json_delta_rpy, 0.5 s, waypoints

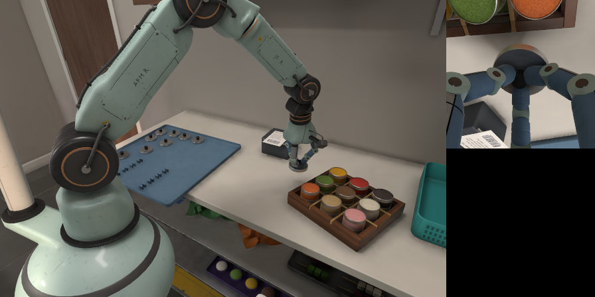R 441 -340 127, 13 -1 -99, -40 91 -6, 10, tips 0 -14 145, 10 6 144, -11 7 145. Base. Camera -316 -475 605, 77 41 -49, 44 -90 -6

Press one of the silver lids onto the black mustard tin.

{"arm": {"position": {"x": -3.1, "y": -122.7, "z": -0.4}, "rotation": {"roll": -0.4, "pitch": 0.2, "yaw": -5.2}, "grip": 0.00, "thumb": {"thumb_x": 0.0, "thumb_y": 10.8, "thumb_z": -5.6}, "index": {"index_x": -10.0, "index_y": -6.1, "index_z": -6.1}, "middle": {"middle_x": 11.1, "middle_y": -7.1, "middle_z": -7.0}}, "base": {"forward": 0.0, "left": -0.4, "turn_left": 0.0}}
